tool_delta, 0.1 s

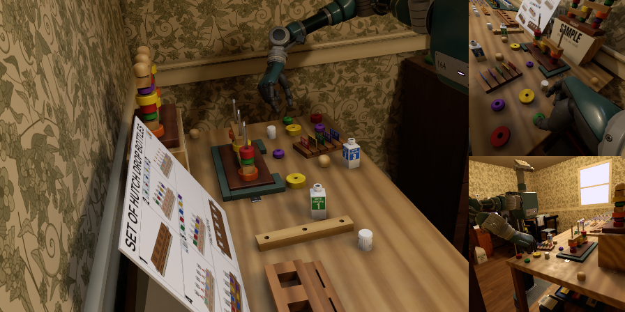R 103 505 1304, 28 92 -29, -70 -1 -72, 33, tips 15 13 124, 15 79 125, 6 44 74, -10 41 65, -22 39 59. Base. Camera 572, -5 45 89, 100 10 0

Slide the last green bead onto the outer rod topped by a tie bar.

R495486510502499495498t500502500i500498500m500500499r500500500l500500500
